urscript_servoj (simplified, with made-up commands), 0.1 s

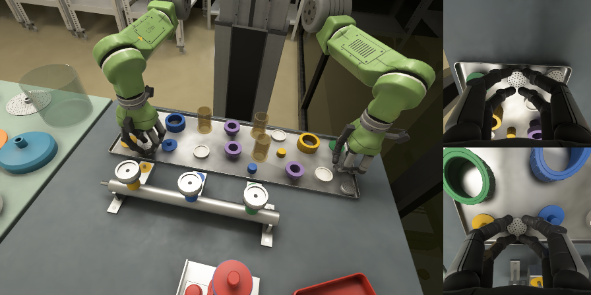R joints -5 -9 48 56 142 116 51, 492 -160 20, 0 1 -100, -10 99 1, 13, tips 20 -14 146, 18 16 146, -18 10 145, -18 -10 145. L joints 28 -27 60 60 142 115 -60, 394 364 19, 0 0 -100, 99 11 0, 16, tips 19 16 146, 18 -16 146, -18 -9 144, -18 9 144. Torso joints 832. Base. Camera 852 132 518, -63 -14 -76, -27 96 4
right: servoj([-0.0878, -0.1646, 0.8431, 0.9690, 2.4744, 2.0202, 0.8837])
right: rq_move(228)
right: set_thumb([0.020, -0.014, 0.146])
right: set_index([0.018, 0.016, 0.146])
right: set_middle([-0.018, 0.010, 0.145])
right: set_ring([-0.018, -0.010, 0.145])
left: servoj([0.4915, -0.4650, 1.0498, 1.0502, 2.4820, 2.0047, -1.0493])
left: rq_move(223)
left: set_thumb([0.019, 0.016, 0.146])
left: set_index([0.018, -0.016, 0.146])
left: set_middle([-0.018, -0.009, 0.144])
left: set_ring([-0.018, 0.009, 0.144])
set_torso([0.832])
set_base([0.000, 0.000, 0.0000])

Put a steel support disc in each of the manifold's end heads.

right: servoj([-0.0874, -0.1661, 0.8463, 0.9681, 2.4704, 2.0261, 0.8794])
right: rq_move(255)
right: set_thumb([0.019, -0.002, 0.142])
right: set_index([0.018, -0.001, 0.139])
right: set_middle([-0.018, 0.000, 0.140])
right: set_ring([-0.018, 0.000, 0.141])
left: servoj([0.4912, -0.4638, 1.0504, 1.0485, 2.4804, 2.0064, -1.0498])
left: rq_move(255)
left: set_thumb([0.018, 0.005, 0.142])
left: set_index([0.018, 0.000, 0.140])
left: set_middle([-0.018, -0.001, 0.141])
left: set_ring([-0.018, 0.001, 0.141])
set_base([0.000, 0.000, -0.0001])
